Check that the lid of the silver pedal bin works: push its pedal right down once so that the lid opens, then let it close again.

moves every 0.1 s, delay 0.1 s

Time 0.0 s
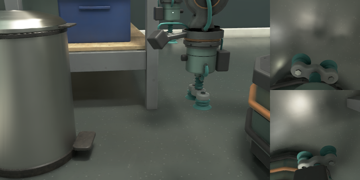C518 R525531449500600500491500600040e558407454 L528547369500600500491500600040e551430331

hold
R495504496500500501500
R486509490500501503500
R478515484500502505500
R471520478500502507500
R467524476500502508500
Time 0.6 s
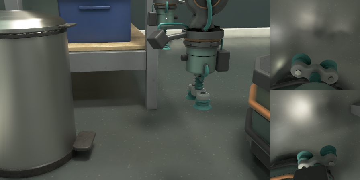C518 R518536444495600500492500600040e554410451 L528547369500600500491500600040e551430332

R465525476500502508500
R466524476499503508500
R466525476499503509500
R466526478500502509500
R467527479500502509500
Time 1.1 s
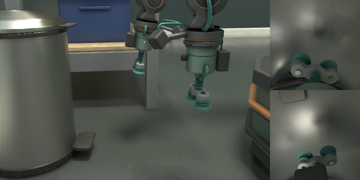C518 R499549431481598500497499600040e543425441 L528547369500600500491500600040e551430332

R466528479499503509500
R466529481499503508500
R467530483500502508500
R468532485500502509500
R472531489500502508500
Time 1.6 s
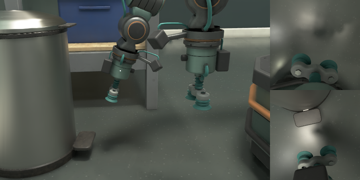C518 R481565421467594501501499600040e535444433 L528547369500600500491500600040e551430332

R478527494500502507500
R486518498
hold
hold
R500499500500500501500
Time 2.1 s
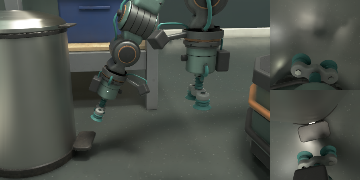C518 R473575418460592502504500600040e532458429 L528547369500600500491500600040e551430332

R500500500
R497503500
R488513501500501500500
R480524501
R481531501500501500500
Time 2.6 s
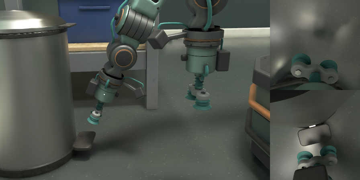C518 R470578418460591502505500600040e531462430 L528547369500600500491500600040e551430331

R485530500
R491526500
R496522500
R499519500
R500517500
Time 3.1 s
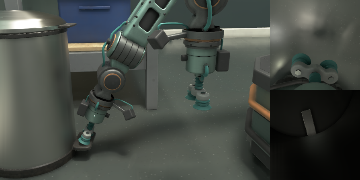C518 R464592419460591503505499600040e530480430 L528547369500600500491500600040e551430332

R502517500
R503518500
R504520500
R506520500
R506519500
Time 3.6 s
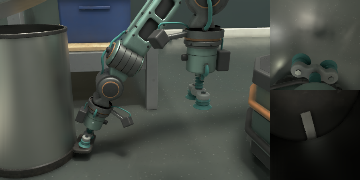C518 R463597419459591502505500600040e531487430 L528546369500600500491500600040e551430332

R506518500
R505516500500501500500
R505515500
R505514500
R504512500
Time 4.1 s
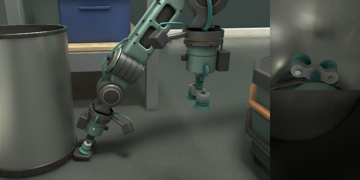C518 R463602419459591503506500600040e531492430 L528546369500600500491500600040e551430332

hold
hold
hold
R506503500
R506497499
R503490500
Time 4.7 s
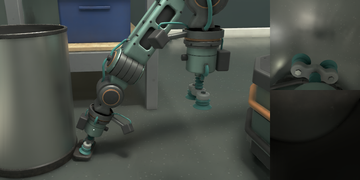C518 R464601419460591503506500600040e531492430 L528546369500600500491500600040e551430332

R501484500
R500481500
R500479500
R502476499
R504472499
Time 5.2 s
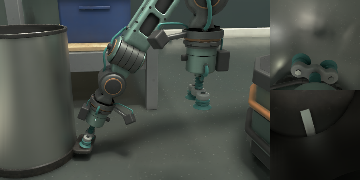C518 R465593419459591503506500600040e530482430 L528547369500600500491500600040e551430331

R510465499
R517460499
R523459499
R526461498
R529462498
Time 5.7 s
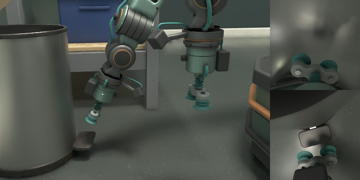C518 R472574418459591503506500600040e531459430 L528547369500600500491500600040e551430331

R530464498
R527471499
R522478499500499499500
R512488499
hold
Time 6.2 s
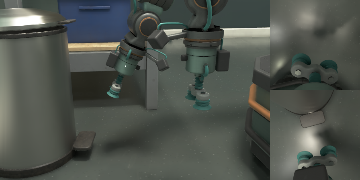C518 R486557417459591502505500600040e538439429 L528547369500600500491500600040e551430331

R500500500
hold
hold
hold
hold
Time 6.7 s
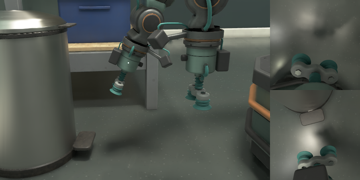C518 R487556417460591502505500600040e539437429 L528547369500600500491500600040e551430332

hold
hold
hold
hold
hold
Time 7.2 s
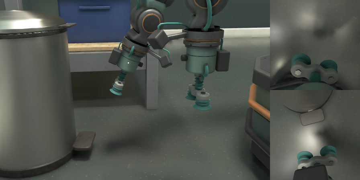C518 R487556417460591502505500600040e539437429 L528547369500600500491500600040e551430332

done
